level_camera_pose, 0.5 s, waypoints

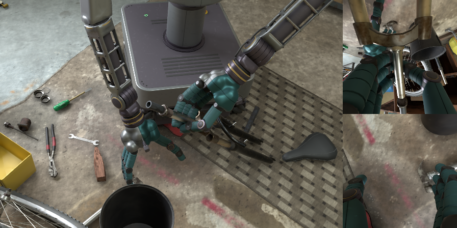R 20 1317 823, 36 89 -30, -90 24 -38, 202, tips 0 -120 232, 37 118 234, 0 117 234, -37 121 233. L 115 1001 801, -61 74 -30, 34 -10 -93, 0, tips 0 10 231, 37 -6 234, 0 -12 235, -37 -1 232. Camera 1402, 5 76 65, 100 -7 0
R505829456536589470410524462202t500500500i500500500m500500500r500500500 L529750450439574470534490407000t500500500i500500500m500500500r500500500

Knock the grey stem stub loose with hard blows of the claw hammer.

R509830459538588470411527464202r500486505 L529749450440575471533490406000t500485493i500509496m500512495r500504498
